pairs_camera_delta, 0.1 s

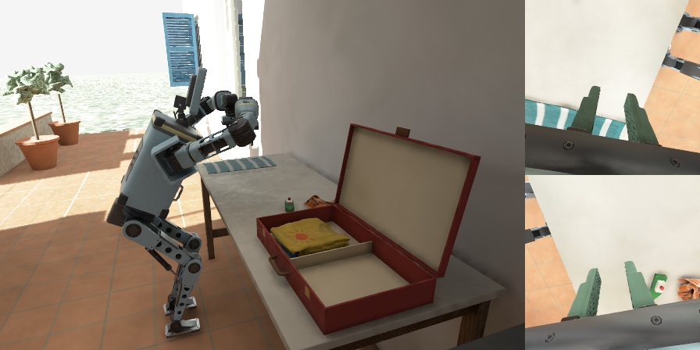R -75 -163 1755, 4 95 31, 94 -14 31, 32. L -174 -223 1945, 4 95 31, -94 14 -31, 32. Base. Camera 1480, -3 -95 -31

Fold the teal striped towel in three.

R: position x=+0 y=+0 z=+0 | L: position x=-1 y=+0 z=+0 | base forward=-2 left=+35 turn_left=+0.1
